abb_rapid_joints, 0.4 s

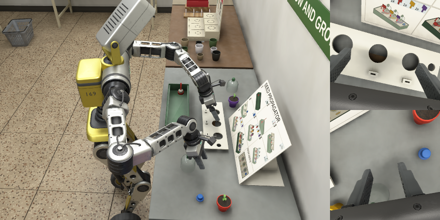R joints 59 91 -63 126 -112 75 63, 385 -402 122, 34 -15 -93, -41 -91 0, 44. L joints 84 -2 -87 76 60 -81 -109, 517 -99 123, 42 -8 -90, -14 -99 3, 110. Torso joints 423. Base. Camera 151 -1131 1065, 8 75 -66, 99 -12 -2
T_ROB_R: MoveAbsJ [58.5,90.5,-63.2,125.5,-111.7,75.2,62.6], vmax, fine, tool0;
T_ROB_R: g_MoveTo 43.6;
T_ROB_L: MoveAbsJ [83.8,-1.6,-87.0,75.6,60.1,-81.3,-109.1], vmax, fine, tool0;
T_ROB_L: g_MoveTo 110.0;
Set_torso [423.4];
Set_base [0.0,0.0,0.0];

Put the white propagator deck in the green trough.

T_ROB_L: MoveAbsJ [81.8,-6.8,-87.9,72.6,57.2,-81.0,-109.2], vmax, fine, tool0;
